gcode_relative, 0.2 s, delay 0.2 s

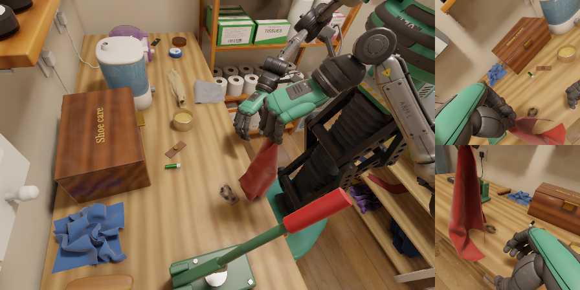R 354 -47 94, -5 45 -89, 96 25 7, 43, tips 15 18 125, 21 76 126, 4 76 125, -13 77 122, -27 79 109. L 403 88 270, -6 1 -100, -98 17 7, 0, tips 14 -42 125, 22 -51 126, 5 -50 126, -13 -47 122, -27 -48 109. Base. Camera 647 362 614, -24 -58 -78, -96 27 10

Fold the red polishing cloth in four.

T1 G91 G1 X6.5 Y10.9 Z-5.4 A2.6 B1.0 C-5.6 S42.5
